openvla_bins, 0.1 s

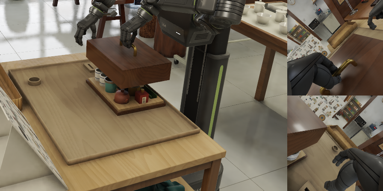R -244 -230 1844, -8 88 46, -76 24 -60, 48, tips 12 9 104, 20 69 105, 6 69 105, -8 33 55, -18 32 50. L -61 -197 1657, -8 89 46, 90 -13 41, 0, tips 13 -32 103, 18 -44 105, 4 -43 104, -11 -44 101, -24 -45 91. Base. Camera 1614, 9 -88 -46

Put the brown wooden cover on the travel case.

128 128 128 128 128 128 151 128 128 128 128 128 128 128 128 128 128 128 128 128 128 128 127 134 131 128 128 128 0 128 128 128 128 128 128 128 128 128 128 128 128 128 128 128 128 128 128
